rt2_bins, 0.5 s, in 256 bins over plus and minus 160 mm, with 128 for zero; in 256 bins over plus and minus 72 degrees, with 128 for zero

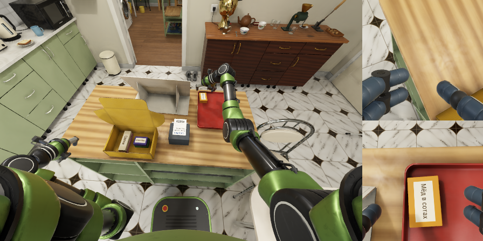R 830 -167 112, 44 2 -90, 2 -100 -1, 88, tips 0 -53 145, 12 52 146, -12 52 147. L 356 511 173, 40 34 -85, 82 -54 17, 29, tips 0 24 146, 12 -23 146, -12 -23 147. Base. Head 0 54. Camera 108 1 745, 58 0 -81, 0 -100 0

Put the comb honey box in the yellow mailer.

0 129 128 129 128 128 128 76 128 128 128 128 128 128 128 128 128 128 128 128 128 128 128 196 128 128 128 128 128 128 128 128 128 128 128 128 128 128
